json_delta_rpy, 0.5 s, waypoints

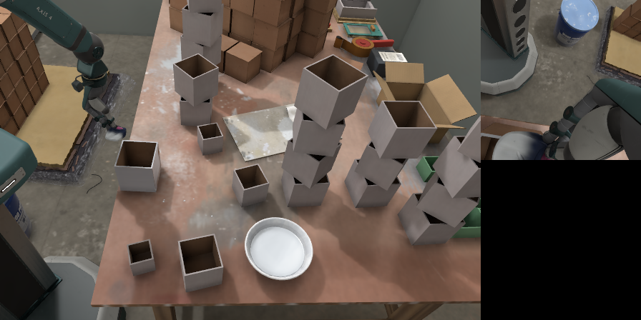R 128 427 964, 60 -2 -80, -80 -4 -60, 0, tips 12 36 124, 23 45 124, 5 49 126. Base. Camera 790 -95 1709, -27 61 -74, 87 48 8

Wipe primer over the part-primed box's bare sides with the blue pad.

{"arm": {"position": {"x": 28.2, "y": -9.6, "z": 0.0}, "rotation": {"roll": 0.0, "pitch": 0.0, "yaw": -3.8}, "thumb": {"thumb_x": 5.0, "thumb_y": 17.5, "thumb_z": -5.8}, "index": {"index_x": -3.5, "index_y": -7.7, "index_z": -3.2}, "middle": {"middle_x": -0.4, "middle_y": -7.2, "middle_z": -4.1}}, "base": {"forward": 0.0, "left": 0.0, "turn_left": 3.2}}
